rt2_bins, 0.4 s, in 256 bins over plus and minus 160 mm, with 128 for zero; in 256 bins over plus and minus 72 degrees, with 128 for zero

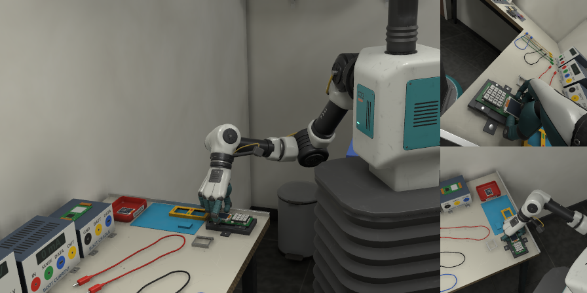R 380 -198 880, -4 0 -100, 53 85 -2, 25, tips 17 19 107, 17 74 107, 7 43 67, -10 41 60, -22 41 54. Base. Camera 588 1026 1545, -16 -93 -34, -98 19 -5

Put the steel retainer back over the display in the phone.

0 130 130 135 128 128 128 191 128 128 128 128 128 128 128 128 130 128 128 130 128 127 131 128 128 128
